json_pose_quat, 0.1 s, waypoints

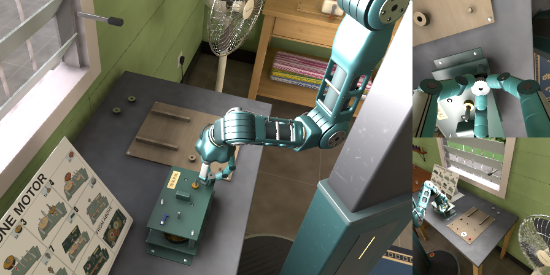R 151 270 93, 0 0 -100, -99 -12 0, 20, tips 0 -19 151, 15 9 151, -16 9 151. Base. Camera -434 617 892, 63 -34 -70, -40 -91 9
{"arm": {"position": [0.151, 0.270, 0.093], "rotation": [0.001, 0.749, -0.662, -0.002], "gripper": 0.020, "thumb": [0.000, -0.019, 0.151], "index": [0.015, 0.009, 0.151], "middle": [-0.016, 0.009, 0.151]}, "base": [0.000, 0.000, 0.000]}

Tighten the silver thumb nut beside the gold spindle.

{"arm": {"position": [0.152, 0.272, 0.094], "rotation": [0.001, 0.673, -0.740, 0.002], "gripper": 0.005, "thumb": [0.000, -0.018, 0.150], "index": [0.013, 0.008, 0.150], "middle": [-0.014, 0.008, 0.150]}, "base": [0.001, 0.000, 0.000]}
